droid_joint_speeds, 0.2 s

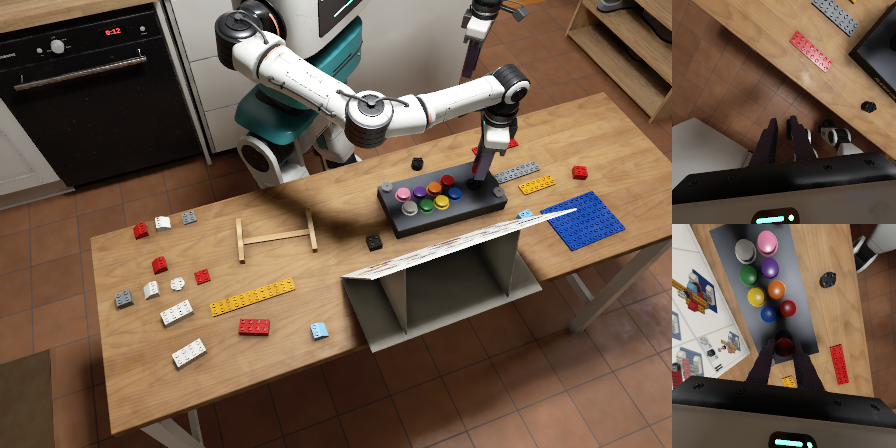R joints 82 5 -85 63 -99 90 -149, 539 -10 107, 0 0 -100, -44 90 0, 33. L joints 95 61 -97 122 -89 87 -111, 380 250 153, 0 0 -100, 14 -99 0, 24. Torso joints 388. Base. Camera 688 -852 1046, -31 46 -83, 83 55 -1

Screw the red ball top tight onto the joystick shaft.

[-0.03, 0.00, -0.02, 0.00, -0.02, -0.03, 0.00, 0.82, 0.00, 0.00, 0.00, 0.00, 0.00, 0.00, 0.00, 0.81, 0.000, 0.000, 0.000, 0.00]
